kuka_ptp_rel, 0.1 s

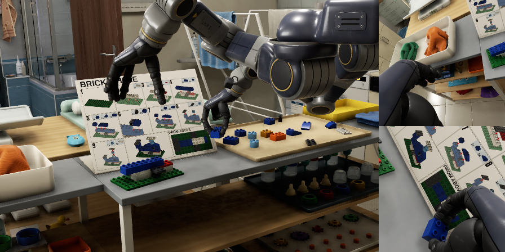R joints 41 56 -74 111 32 -90 47, 491 -121 98, -1 -1 -100, 100 10 -1, 26, tips 15 26 124, 24 67 125, 7 67 125, -10 43 56, -22 42 51. L joints -24 101 60 115 -74 -112 -83, 400 333 292, 0 0 -100, -100 0 0, 96, tips 15 12 123, 21 -106 124, 4 -106 125, -13 -107 122, -28 -104 102. Torso joints 579. Base. Camera -277 1101 487, 56 -79 -25, -82 -57 -3

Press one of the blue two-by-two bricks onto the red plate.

R: PTP_REL {A1 -5.75, A2 1.01, A3 0.69, A4 -3.26, A5 -2.10, A6 -1.58, A7 4.78}
R: GRIP(10.8)
L: PTP_REL {A1 -0.03, A2 -0.08, A3 0.07, A4 0.12, A5 0.06, A6 0.03, A7 -0.07}
